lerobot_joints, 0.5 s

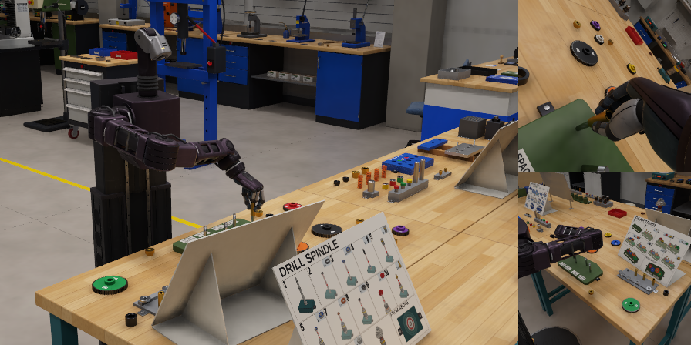R joints 86 -2 -101 111 -135 75 -97, 370 194 957, 2 -1 -100, 78 62 1, 9, tips 13 28 104, 20 50 105, 5 50 105, -9 36 47, -18 35 43. Torso joints 694. Base. Camera 2007 -935 1671, -78 55 -29, 57 82 2
{"j1.pos": 86.0, "j2.pos": -2.4, "j3.pos": -101.1, "j4.pos": 110.5, "j5.pos": -135.4, "j6.pos": 74.9, "j7.pos": -97.0, "grip.pos": 11, "thumb_x.pos": 12.6, "thumb_y.pos": 28.4, "thumb_z.pos": 104.4, "index_x.pos": 20.0, "index_y.pos": 49.6, "index_z.pos": 105.0, "middle_x.pos": 4.9, "middle_y.pos": 49.6, "middle_z.pos": 105.2, "ring_x.pos": -8.9, "ring_y.pos": 36.1, "ring_z.pos": 46.8, "little_x.pos": -18.5, "little_y.pos": 35.5, "little_z.pos": 42.9, "t1.pos": 694.1, "forward.pos": 0.0, "left.pos": 0.0, "turn_left.pos": 0.0}

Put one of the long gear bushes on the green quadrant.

{"j1.pos": 82.3, "j2.pos": -1.9, "j3.pos": -100.1, "j4.pos": 110.1, "j5.pos": -138.0, "j6.pos": 76.4, "j7.pos": -99.0, "grip.pos": 0, "thumb_x.pos": 13.5, "thumb_y.pos": 39.7, "thumb_z.pos": 100.7, "index_x.pos": 18.8, "index_y.pos": 43.3, "index_z.pos": 103.4, "middle_x.pos": 4.8, "middle_y.pos": 44.0, "middle_z.pos": 102.9, "ring_x.pos": -9.0, "ring_y.pos": 36.2, "ring_z.pos": 46.4, "little_x.pos": -18.0, "little_y.pos": 35.0, "little_z.pos": 43.1, "t1.pos": 691.5, "forward.pos": -0.1, "left.pos": -0.2, "turn_left.pos": 0.0}
